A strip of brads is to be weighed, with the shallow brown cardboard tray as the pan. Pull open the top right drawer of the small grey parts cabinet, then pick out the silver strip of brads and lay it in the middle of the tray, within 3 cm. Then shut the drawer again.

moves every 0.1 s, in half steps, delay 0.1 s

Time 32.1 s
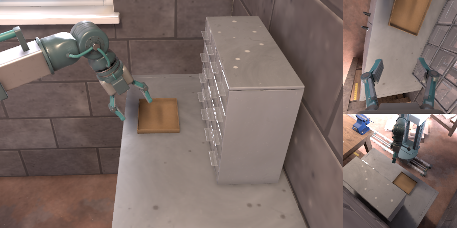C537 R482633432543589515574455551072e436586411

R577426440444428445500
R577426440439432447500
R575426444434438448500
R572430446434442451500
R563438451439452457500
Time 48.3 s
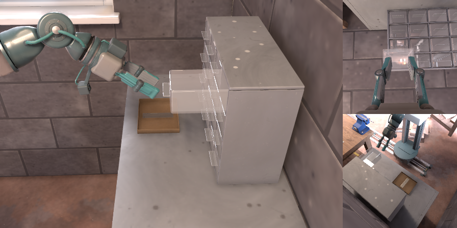C537 R493606412582558504496500600035e425579399

hold
hold
R513500500
R528500500
R552500501
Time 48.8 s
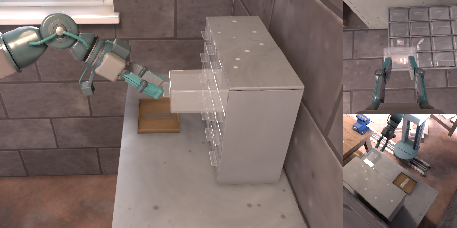C537 R495605412582557504496500600035e427579399

R568500501
R579500502
R585500503
R586500504
R585500503
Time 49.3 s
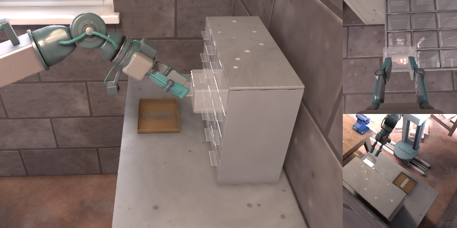C537 R511605412582558504496500600036e443578400

R577502502
R567502502
R551500502
R537500501
hold
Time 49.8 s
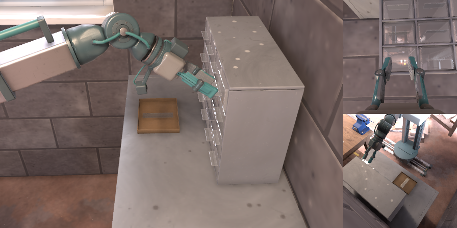C537 R524606413582558504496500600035e454578402

hold
hold
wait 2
R490498500500500500540
R476496499500500500540
R452492498500500500540
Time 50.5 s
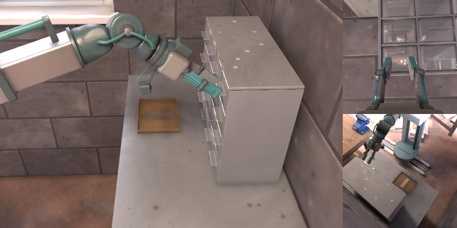C537 R525605413582558504496500600036e455578402

R433490498500500500540
R421488498500500500540
R416490499500500500540
R423490498
R435492496
